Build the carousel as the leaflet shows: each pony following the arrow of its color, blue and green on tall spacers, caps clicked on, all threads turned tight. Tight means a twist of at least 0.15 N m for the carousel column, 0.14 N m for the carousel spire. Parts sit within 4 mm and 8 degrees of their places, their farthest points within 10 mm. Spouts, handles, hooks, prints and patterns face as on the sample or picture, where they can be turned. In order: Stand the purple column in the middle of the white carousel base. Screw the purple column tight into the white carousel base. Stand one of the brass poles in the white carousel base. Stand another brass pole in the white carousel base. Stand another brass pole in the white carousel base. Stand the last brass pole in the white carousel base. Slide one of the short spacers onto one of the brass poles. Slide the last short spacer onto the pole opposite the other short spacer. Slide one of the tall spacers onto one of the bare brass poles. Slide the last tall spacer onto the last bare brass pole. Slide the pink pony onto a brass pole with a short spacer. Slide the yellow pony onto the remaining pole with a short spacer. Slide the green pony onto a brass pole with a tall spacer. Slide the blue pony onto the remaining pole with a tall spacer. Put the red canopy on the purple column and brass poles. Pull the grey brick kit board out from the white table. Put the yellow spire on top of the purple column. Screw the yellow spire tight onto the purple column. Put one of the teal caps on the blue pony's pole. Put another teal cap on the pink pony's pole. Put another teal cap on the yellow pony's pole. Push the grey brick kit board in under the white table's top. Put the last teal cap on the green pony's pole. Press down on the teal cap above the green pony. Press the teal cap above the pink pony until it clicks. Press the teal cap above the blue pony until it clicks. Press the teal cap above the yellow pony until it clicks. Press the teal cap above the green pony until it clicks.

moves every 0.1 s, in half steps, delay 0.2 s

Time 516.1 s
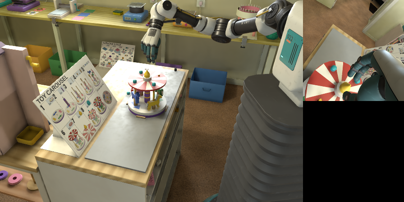C536 R499649539499600496466496406028t515525625i524568625m506568625r490540566l479539559e581622558

B489454531
B489454531
B489454530
B489454530
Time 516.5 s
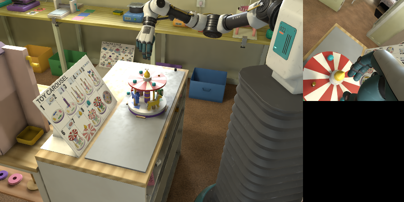C536 R493650548499600496474496403028t515525625i524568625m506568625r490540566l479539559e573622573

B489455530
B489455530
B490456529
B490457528
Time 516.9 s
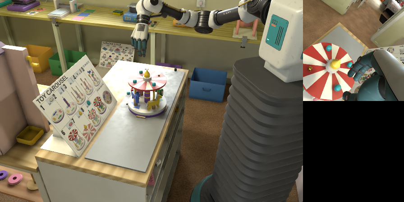C536 R486650555499600496483496402028t515525625i524568625m506568625r490540566l479539559e564622588

B490459528
B491462526
B492463525
B492465523
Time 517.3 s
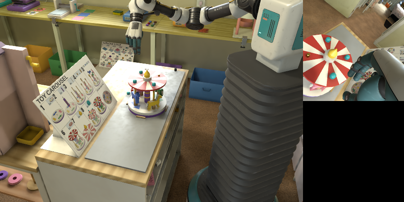C536 R480650561500600496491496401028t515525625i524568625m506568625r490540566l479539559e554622600

B492468521
B492471519
B493474518
B494476516
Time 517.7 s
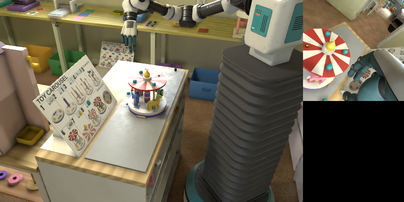C536 R474650566500600496497496400028t515525625i524568625m506568625r490540566l479539559e546622609

B495480514
B496483512
B497486510
B497489507
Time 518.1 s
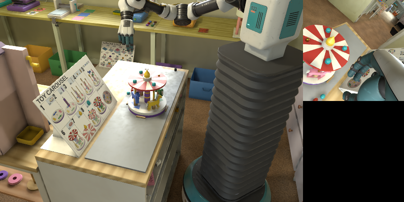C536 R470650569500600496501496400028t515525625i524568625m506568625r490540566l479539559e540622615

B498493504
B499496502
hold
hold
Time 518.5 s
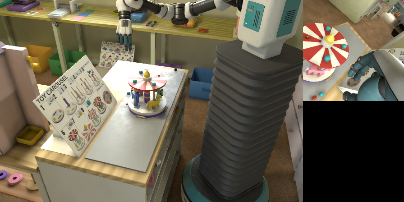C536 R469650570500600496503496400028t515525625i524568625m506568625r490540566l479539559e538622617

hold
hold
hold
R502520496
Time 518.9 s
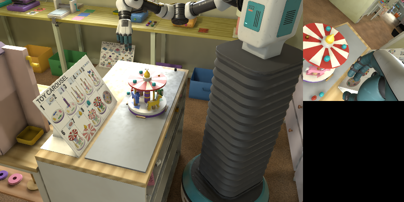C536 R469650569500600496503496400028t515525625i524568625m506568625r490540566l479539559e538622617

R501546490
R499576484500498500500
R496592483
R497606481
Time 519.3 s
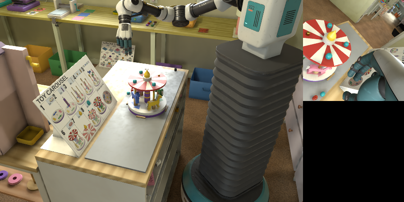C536 R468658568500600496503496400028t515525625i524568625m506568625r490540566l479539559e539627614

R497608481501498502500
R497608481
R498606482
R498602482500498500500
